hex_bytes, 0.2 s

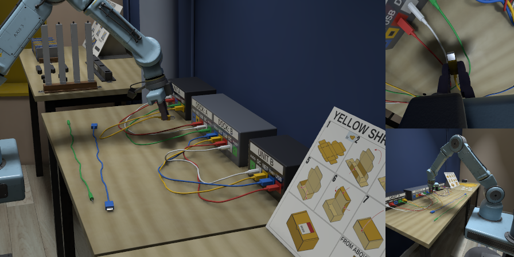R -81 518 1668, 27 96 -5, -15 -1 -99, 14. Base. Camera 608, 0 32 95, 100 0 0

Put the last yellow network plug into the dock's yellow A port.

860633821876800646FFF800800800
